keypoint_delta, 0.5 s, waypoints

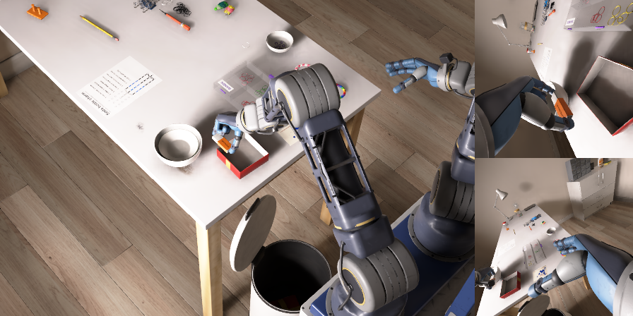R 389 1206 1127, -91 40 -10, 0 24 97, 81, tips 13 -10 103, 18 89 104, 3 90 105, -11 90 102. L -24 1385 1072, -31 93 -21, 62 4 -78, 39, tips 12 -4 105, 13 -73 106, 6 -38 53, -9 -35 48. Camera 2226, 1 81 59, 100 -1 0

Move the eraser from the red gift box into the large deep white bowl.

R500500500500500500500500500 L479498499482499519509500500t501488500i501512500m500500500r500500499
